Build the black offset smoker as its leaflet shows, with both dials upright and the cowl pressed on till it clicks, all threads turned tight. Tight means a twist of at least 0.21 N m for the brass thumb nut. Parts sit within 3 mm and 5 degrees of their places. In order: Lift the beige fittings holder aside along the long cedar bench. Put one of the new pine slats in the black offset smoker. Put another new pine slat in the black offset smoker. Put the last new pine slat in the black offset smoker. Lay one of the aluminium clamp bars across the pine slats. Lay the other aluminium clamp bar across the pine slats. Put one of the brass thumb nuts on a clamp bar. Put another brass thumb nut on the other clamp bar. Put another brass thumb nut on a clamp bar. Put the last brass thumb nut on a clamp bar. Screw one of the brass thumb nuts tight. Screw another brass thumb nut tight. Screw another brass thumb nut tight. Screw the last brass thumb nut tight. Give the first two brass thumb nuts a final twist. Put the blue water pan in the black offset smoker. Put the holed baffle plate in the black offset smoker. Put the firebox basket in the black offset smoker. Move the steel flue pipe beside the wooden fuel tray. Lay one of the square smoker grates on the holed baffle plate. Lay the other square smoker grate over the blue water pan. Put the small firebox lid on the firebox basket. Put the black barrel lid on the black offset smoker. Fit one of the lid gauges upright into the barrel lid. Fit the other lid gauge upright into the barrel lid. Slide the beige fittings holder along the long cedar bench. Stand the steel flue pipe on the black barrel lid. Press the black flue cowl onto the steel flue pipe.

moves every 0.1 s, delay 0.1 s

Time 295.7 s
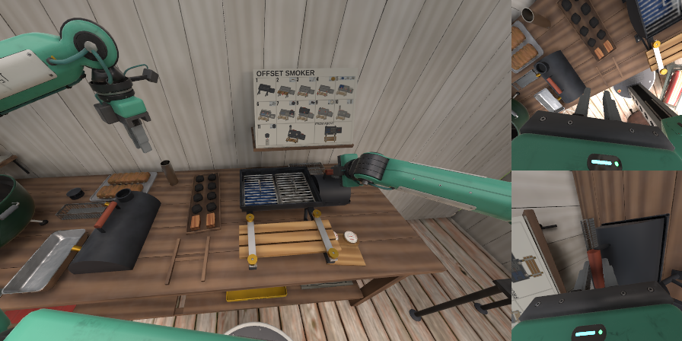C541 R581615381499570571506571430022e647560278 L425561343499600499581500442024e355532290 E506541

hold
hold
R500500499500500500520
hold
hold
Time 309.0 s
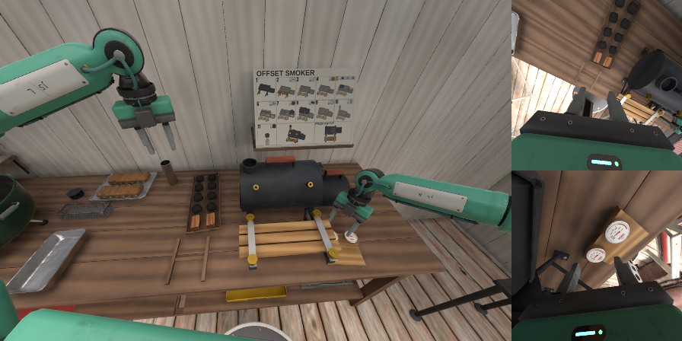C541 R578646336475594477568500427066e646564279 L431563344501600500594500533042e357537295 E506541

L485495494500507501500
L495498498
L500499499
hold
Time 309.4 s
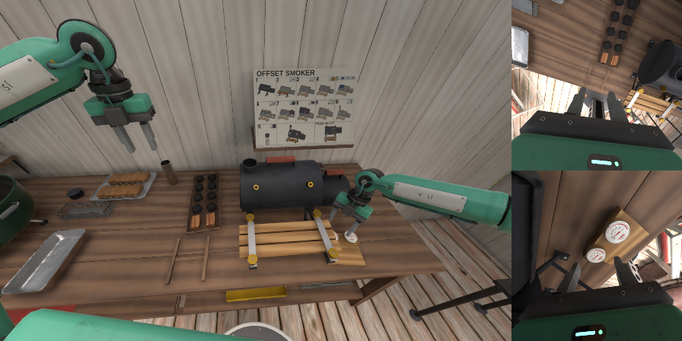C541 R578646336475594477568500427066e646564279 L425561343500600500597500524042e355538292 E506541

hold
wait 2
L501500499
hold
hold
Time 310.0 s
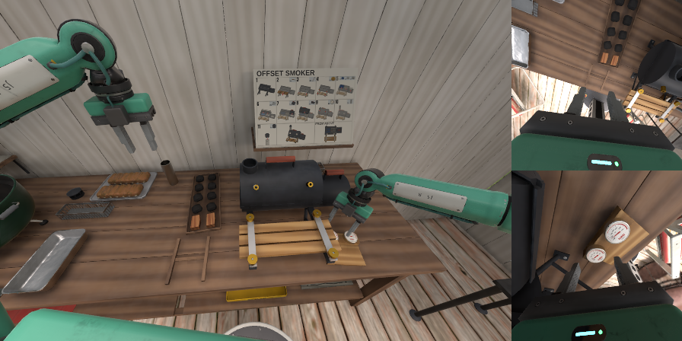C541 R578646336475594477568500427066e646564279 L425562343500600499597500524042e355538293 E506541

hold
R497508497500499500500
R494518495
R493524494
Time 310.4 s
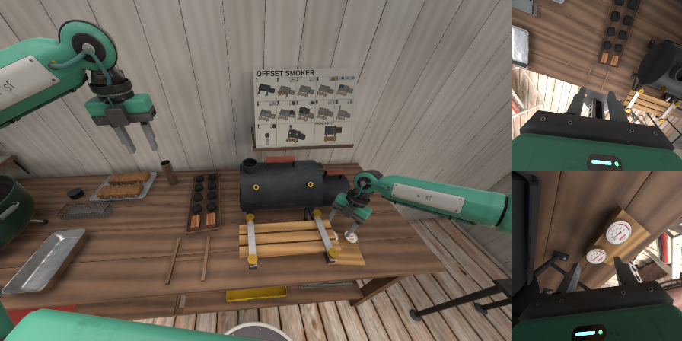C541 R577648335476594477568500427066e646565279 L426562343500600499597500524042e355538293 E506541

R494523494
R495518494
R497512496
R498506497
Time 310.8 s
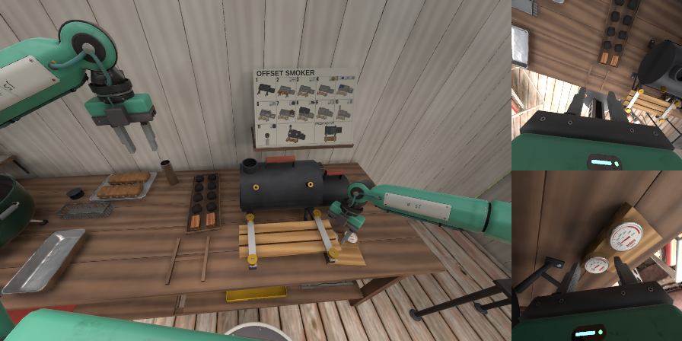C541 R575657333476594477569500427066e644569281 L426562343500600499597500524042e355538293 E506541

hold
hold
R500500499500500500460
R500500499500500500460
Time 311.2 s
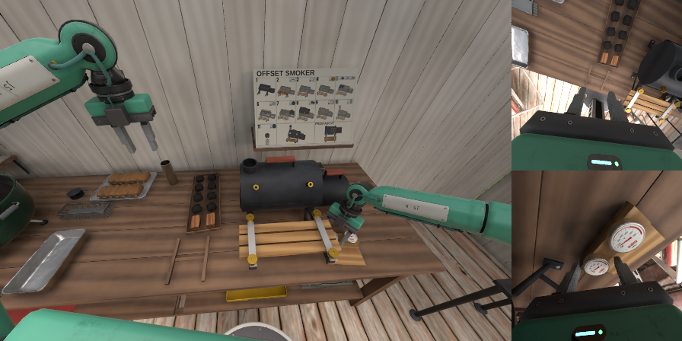C541 R575658333476594477569499427063e644570281 L426562343500600499597500524042e355538293 E506541

R500500499500500501460
R500500499500500501490
R500500499500500500490
R500500499500500500490
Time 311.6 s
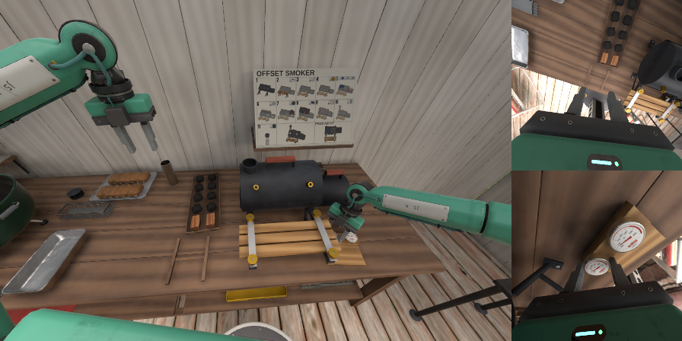C541 R575658333476594476569500427048e644570281 L426562343500600499597500524042e355538293 E506541

hold
hold
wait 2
R500484499
R500468500502500500500
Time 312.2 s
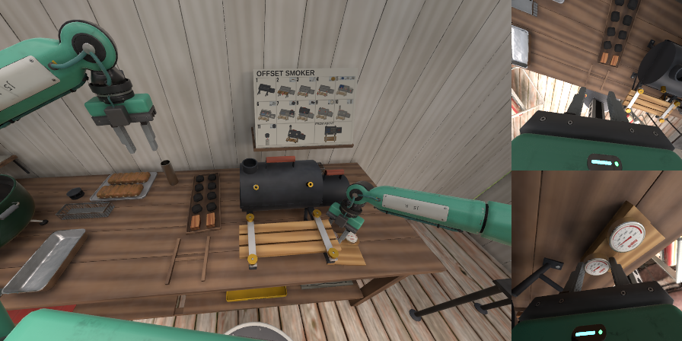C541 R575658333476594476569499427048e644570281 L426562343500600499597500524042e355538293 E506541

R500454501509499499500e509477489
R498447503515497499500
R493444504518497499500
R488446504519497499500
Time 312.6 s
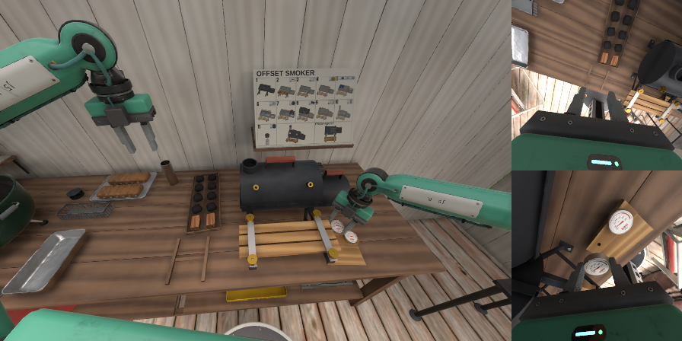C541 R573635334478597494571512430048e649560274 L426562343500600499597500524042e355538293 E506541

R482447505519497500500
R477449505519497501500e502483495
R472450505519497501500e499484501
R469451504519497501500e495484506
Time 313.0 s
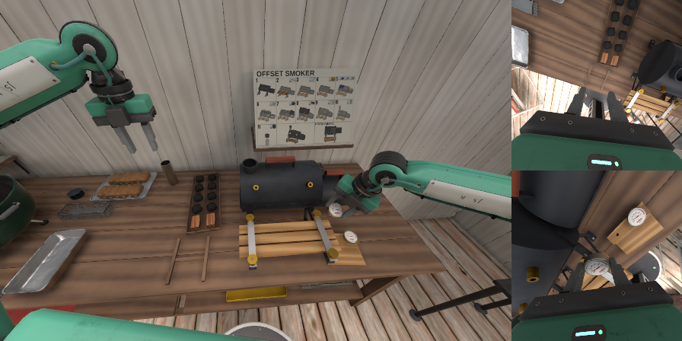C541 R566616336478596518573529438048e651555270 L426562343500600499597500524042e355538293 E506541

R469453504518497502500e495485507
R471455504517497503500
R475462503515498503500
R482473502511499502500
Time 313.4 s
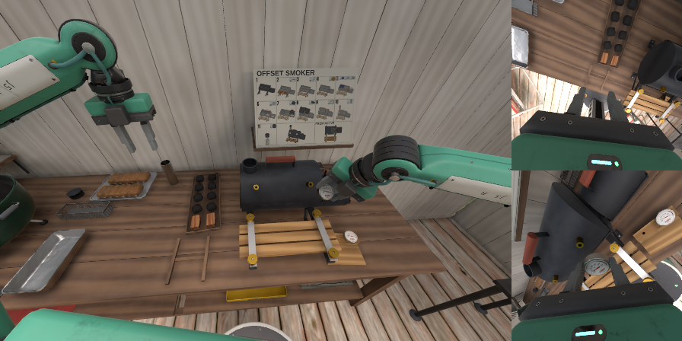C541 R553596339474587541575545451048e649548273 L426561343500600499597500524042e355538293 E506541

R491485501506499501500
R497494499
hold
hold
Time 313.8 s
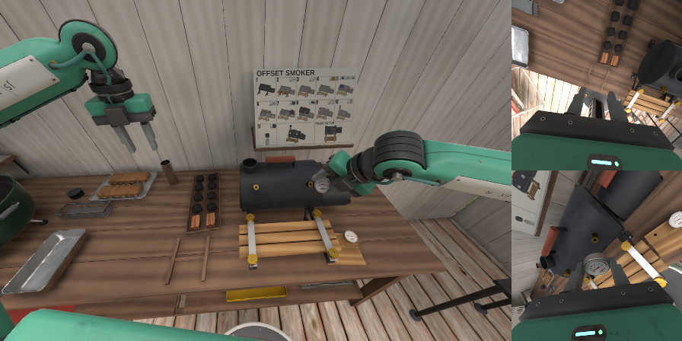C541 R549591339472584547575550456048e648546274 L426562343500600499597500524042e355538293 E506541

hold
hold
R500500500
R501500500
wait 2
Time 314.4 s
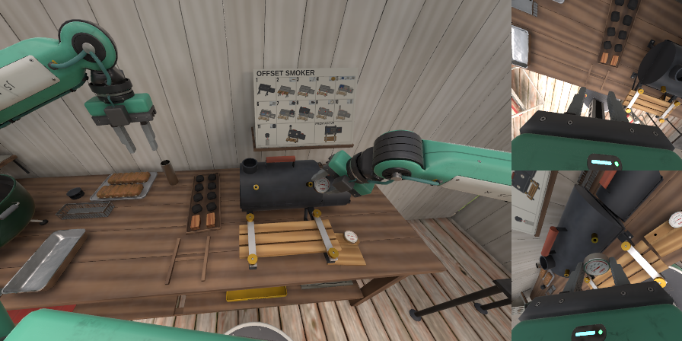C541 R549591340473584547575550456048e648546274 L426562343500600499597500524042e355538293 E506541

hold
R499506506500500499500
R498513513500499499500
R498517518501499499500
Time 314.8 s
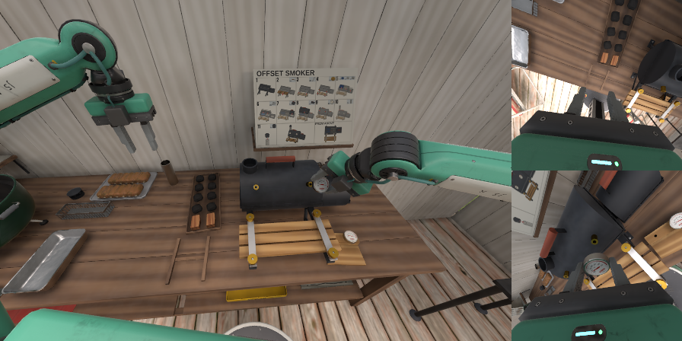C541 R549593342473584547575549456048e648546275 L426561343500600499597500524042e355538293 E506541

R499517518501499498500
R499514513
R499509508
R500504504
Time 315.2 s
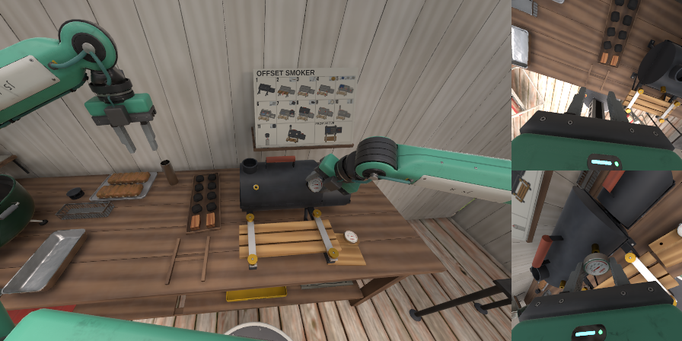C541 R549600348474584547577547457048e645549280 L426562343500600499597500524042e355538293 E506541

hold
hold
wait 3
R500498499
hold
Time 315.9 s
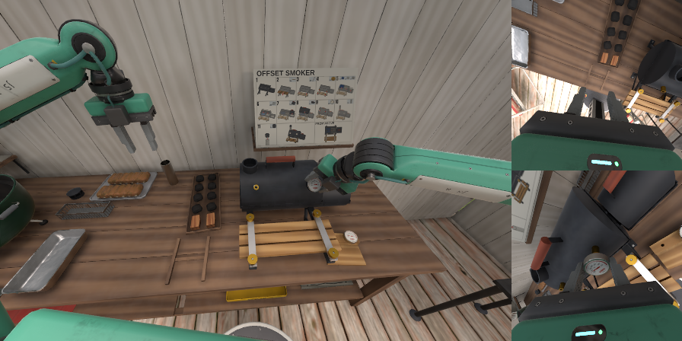C541 R549600349474584547577548457048e645550281 L426562343500600499597500524042e355538293 E506541

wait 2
R500500499
R500502501e499499502
R500503502e498500503
R500503503e498499503
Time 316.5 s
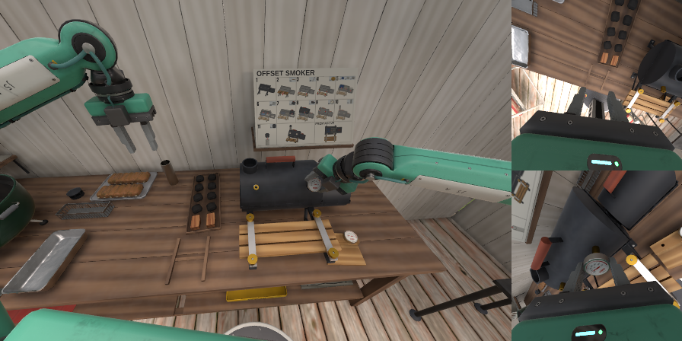C541 R548601350474584547577548457048e645550281 L426562343500600499597500524042e355538293 E506541

R501503503e499501502
R500503503
R500503503
R500503503
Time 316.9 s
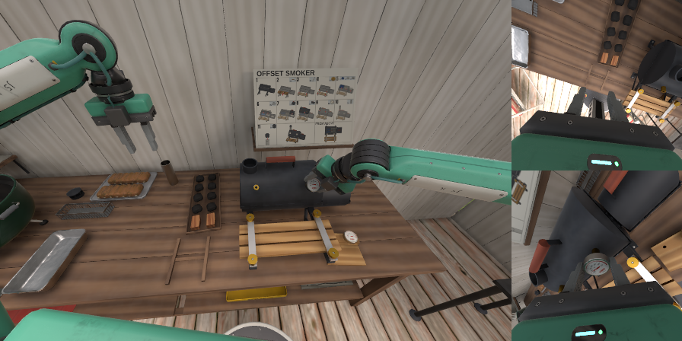C541 R548603351474584547577548457048e644550282 L426562343500600499597500524042e355538293 E506541

R500503503500500501500
R500503503
R500503503
hold
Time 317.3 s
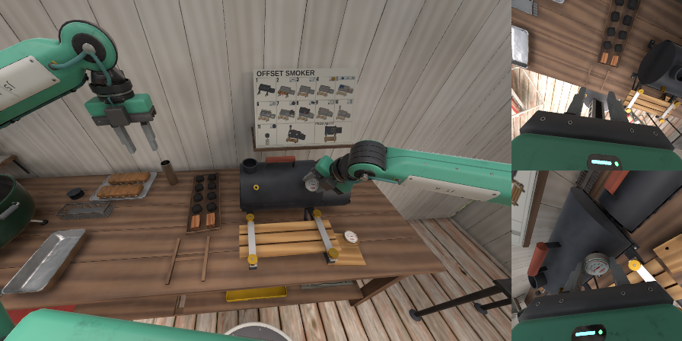C541 R548604353473584547576548457048e644551283 L426562343500600499597500524042e355538293 E506541

hold
hold
R500499499
hold
hold
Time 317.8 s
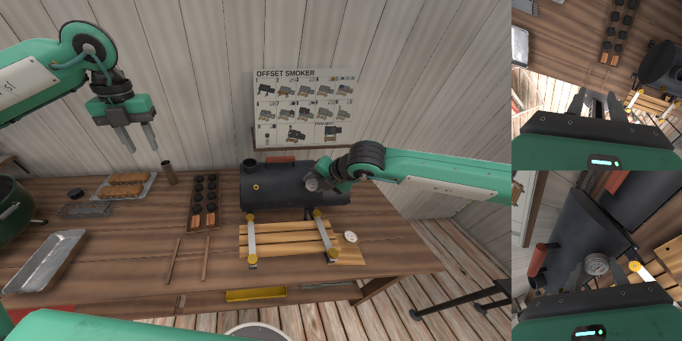C541 R548605354474584547576548457048e643551283 L426562343500600499597500524042e355538293 E506541

hold
R500500499500500500514
hold
hold
hold
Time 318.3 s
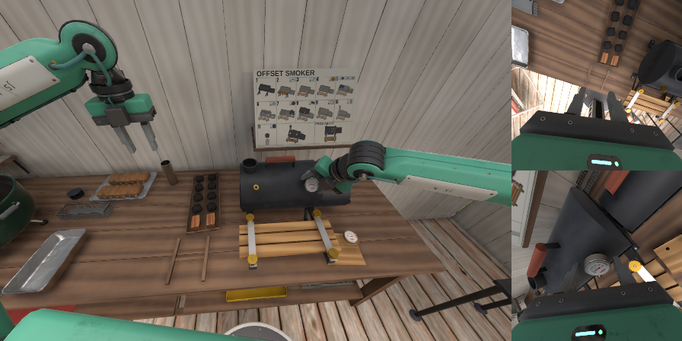C541 R548605354474584547576548457062e643551283 L426562343500600499597500524042e355538293 E506541

R501498498
R503491490
R507486481
R521496478
R535513479500501500504
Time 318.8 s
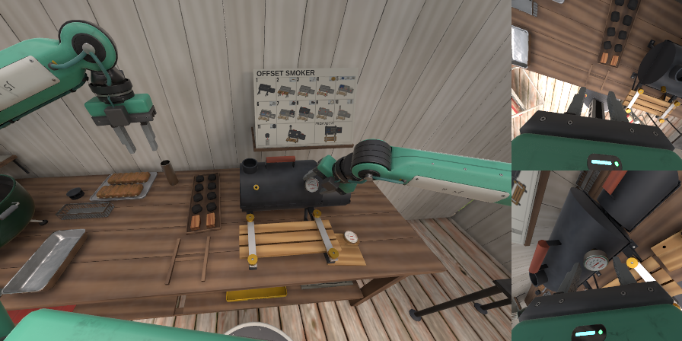C541 R550602350474584547576548457062e645550280 L426562343500600499597500524042e355538292 E506541

R544527483494506497500
R545534486487512493500e509504484
R543536489482516491500e501502498
R541537488480518491500e499503503
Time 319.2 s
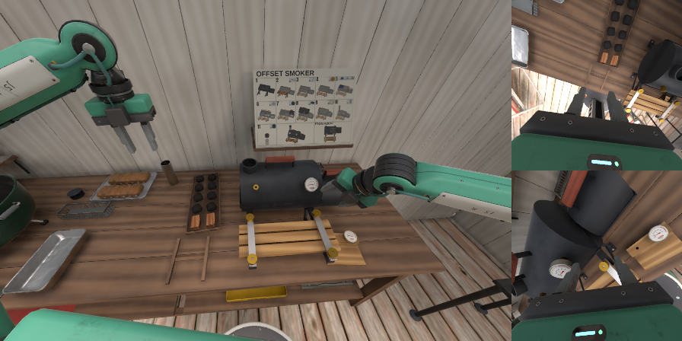C541 R566612343481589541574540446066e652554268 L425561343500600500597500524042e354538293 E506541

R539540487478519492500e497505508
R537541487478519494500e495507510 Le501499501
R532543488481516496500e496511509
R527541490485512498500e497513506
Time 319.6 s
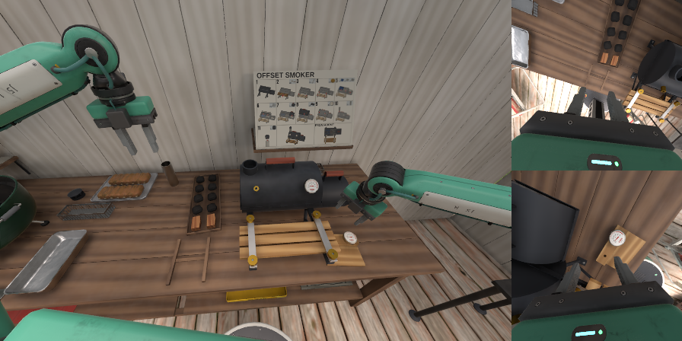C541 R583630337499599514558512419066e652557270 L426563343500600500597500524042e355538293 E506541

R521534493491507499500
R515526495
R508514497
R503504498
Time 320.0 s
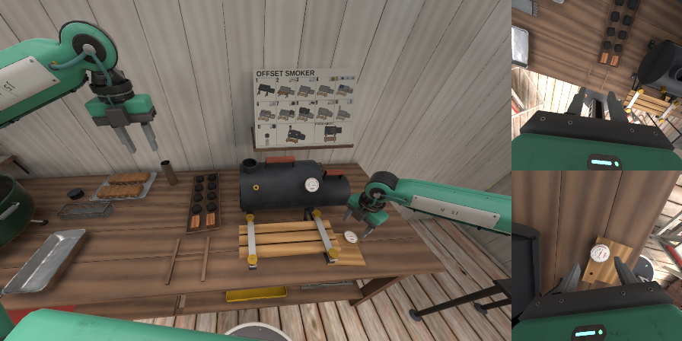C541 R593644334502600499548498412066e651561270 L426562343500600499597500524042e355538292 E506541

hold
hold
hold
hold
R499509497501500500500
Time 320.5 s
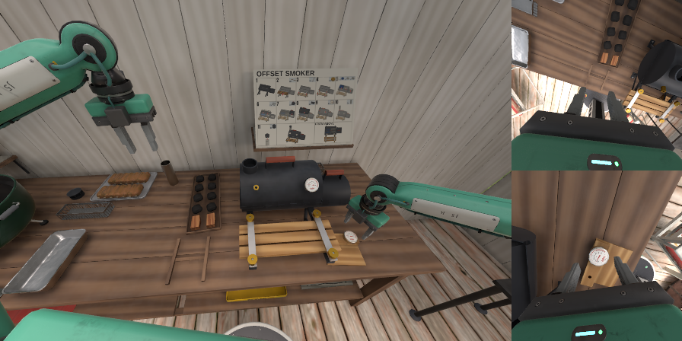C541 R593646334502600499548498412066e651561269 L426562343500600499597500524042e355538293 E506541

R499519495
R500524495501500501500
R500524497
R500519498
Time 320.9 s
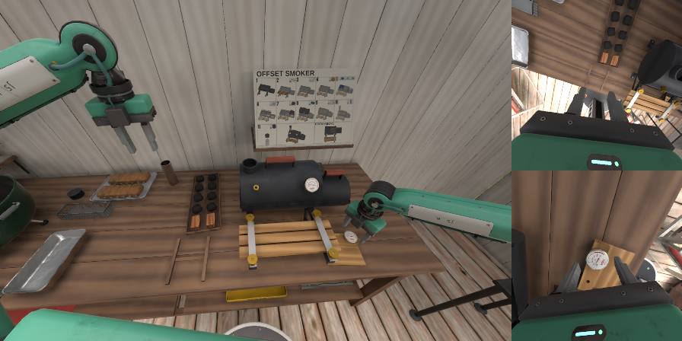C541 R593654333501600500548500412066e651565270 L426562343500600499597500524042e355538293 E506541

R500513499
R500506499
hold
hold
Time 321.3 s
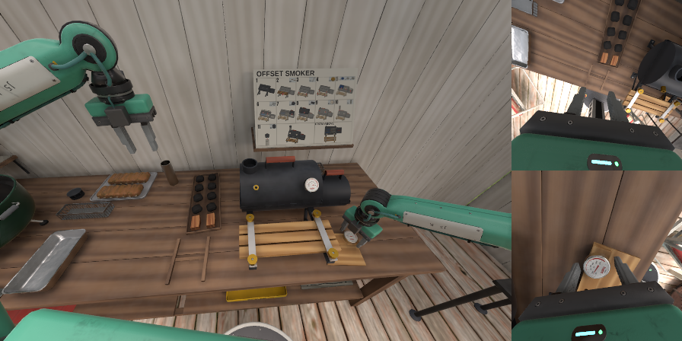C541 R593659333501600500548500412066e651567270 L426562343500600499597500524042e355538293 E506541

R500499499500500500460
R500499499500500500460
R500499499500500500460
R500499499500500500460
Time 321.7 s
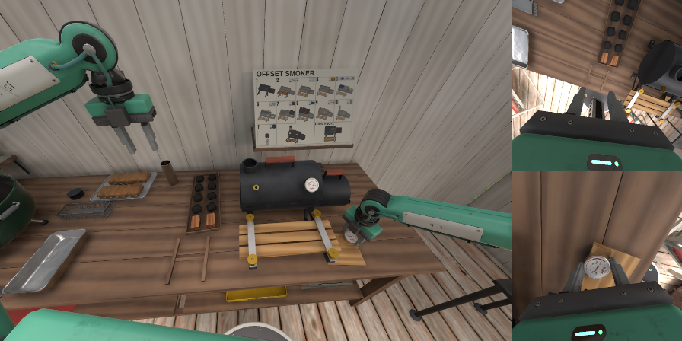C541 R593659333501600500548500412048e651567270 L426562343500600499597500524042e355538293 E506541

R500499499500500500490
R500499500501500500490
R500499500501500500490
R500499499
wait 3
R500484499
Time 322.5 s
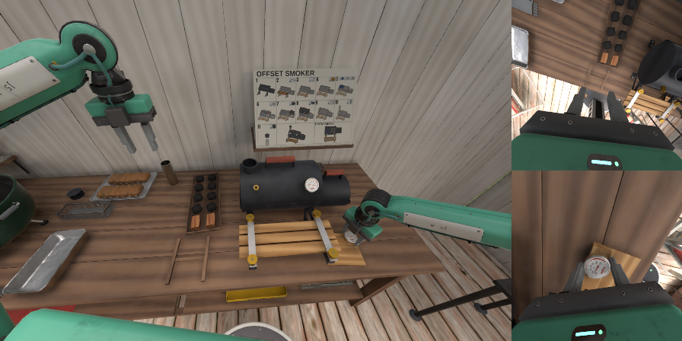C541 R593659333501600501548500412048e651567270 L426562343500600499597500524042e355538293 E506541

R499469499e502485498
R492457500504500499500e503483496
R483452501509499499500e502485496
R471456501511498499500
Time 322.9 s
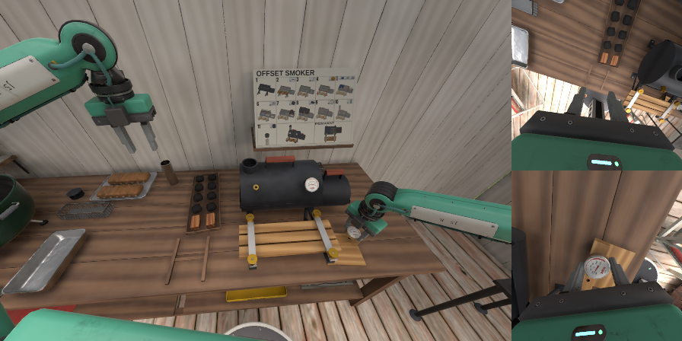C541 R592648333501600503548502412048e652562268 L425562343500600499597500524042e355538293 E506541

R462463501511498500500
R455469501511499500500
R453471501511499500500
R452473500511498500500e483491530
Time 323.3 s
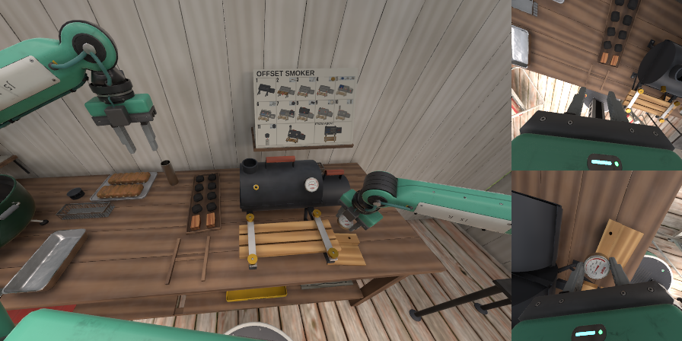C541 R577631334502598520550516415048e650558272 L426562343500600499597500524042e355538293 E506541

R452474499511498500500e479491533
R451474500511498501500e475492535
R451474500510498501500e473490536
R452473500511498501500
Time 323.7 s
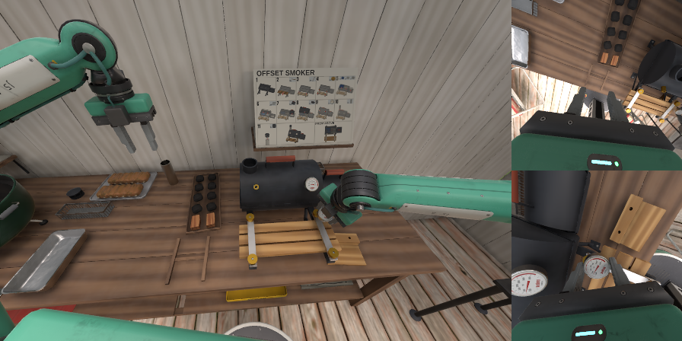C541 R554618335502593538553531421048e638552290 L426561343500600499597500524042e355537293 E506541

R452473499511499501500
R452474499511499501500
R452473500511498501500
R452473500511498501500e454487532
